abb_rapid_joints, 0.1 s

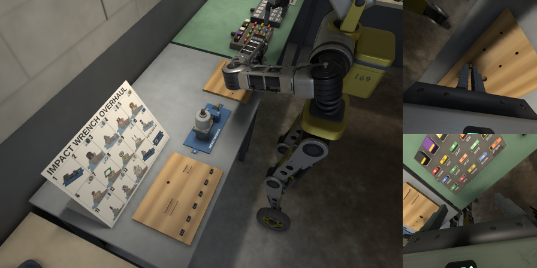R joints 104 93 -101 115 -89 93 -128, 330 -431 189, 0 0 -100, -50 -87 0, 110. L joints 70 -2 -96 89 -109 84 34, 328 -97 42, 0 0 -100, 87 50 0, 8. Torso joints 482. Base. Camera 131 927 911, 25 -56 -79, -91 -41 0
T_ROB_R: MoveAbsJ [103.8,93.0,-101.0,114.9,-89.4,92.7,-128.0], vmax, fine, tool0;
T_ROB_R: g_MoveTo 110.0;
T_ROB_L: MoveAbsJ [70.5,-2.4,-96.5,89.3,-109.5,84.4,33.9], vmax, fine, tool0;
T_ROB_L: g_MoveTo 8.0;
Set_torso [482.0];
Set_base [0.0,0.0,0.0];

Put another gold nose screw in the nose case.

T_ROB_L: MoveAbsJ [73.3,-2.2,-93.7,91.7,-106.6,87.5,34.9], vmax, fine, tool0;
T_ROB_L: g_MoveTo 0.0;
Set_base [-0.2,0.0,0.0];
